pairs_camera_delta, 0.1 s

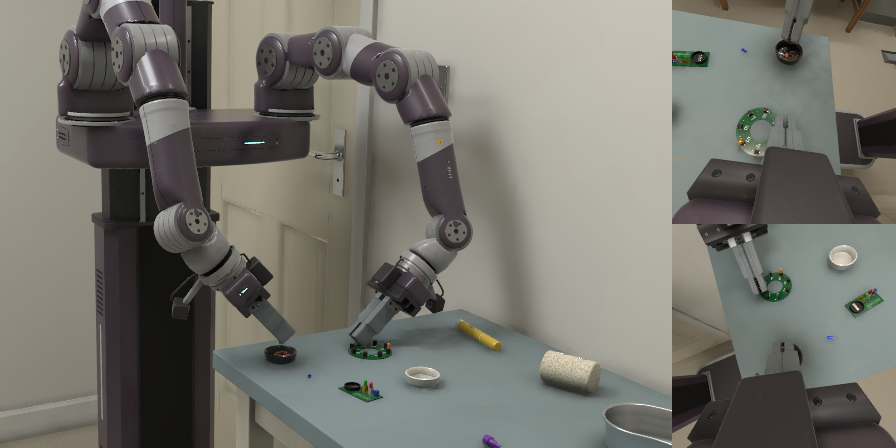R -80 160 1378, 61 70 37, 32 21 -92, 4. L 38 176 1458, -66 73 -19, -47 -20 86, 5. Camera 493, 4 -98 -21

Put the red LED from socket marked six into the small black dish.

R: position x=+3 y=+4 z=+5 grip=-4 | L: position x=-1 y=+4 z=+1 rotation rx=+0.4 ry=+0.1 rz=-0.3 grip=-5
